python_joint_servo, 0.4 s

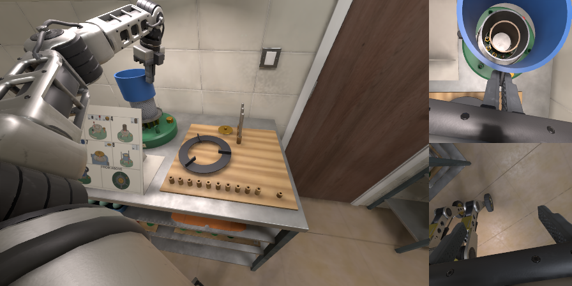R joints 137 103 -114 134 -81 112 -145, 250 -379 214, 0 0 -100, 0 -100 0, 110. L joints 112 56 -101 47 -107 104 88, 478 595 293, -7 34 -94, 97 23 1, 6. Torso joints 458. Base. Head 33 41. Camera 111 46 479, 63 41 -66, 54 -84 0
right.servo_j([2.395, 1.799, -1.995, 2.346, -1.417, 1.962, -2.525])
right.gripper.move(0.110)
left.servo_j([1.963, 0.973, -1.769, 0.812, -1.862, 1.814, 1.544])
left.gripper.move(0.006)
torso.move(0.458)
base.move(0.000, 0.000, 0.000)
head.move(0.576, 0.717)

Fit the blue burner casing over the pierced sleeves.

right.servo_j([2.395, 1.799, -1.995, 2.346, -1.416, 1.962, -2.524])
left.servo_j([1.900, 0.999, -1.768, 0.856, -1.853, 1.773, 1.590])
left.gripper.move(0.000)
